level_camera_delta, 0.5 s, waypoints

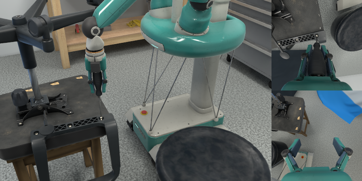R -280 377 1518, -55 75 -36, -56 -1 83, 96. L -147 544 881, -1 100 0, 100 1 8, 29. Camera 1284, -1 53 85, 100 1 0

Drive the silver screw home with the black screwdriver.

R500500500 L500502499499628499471
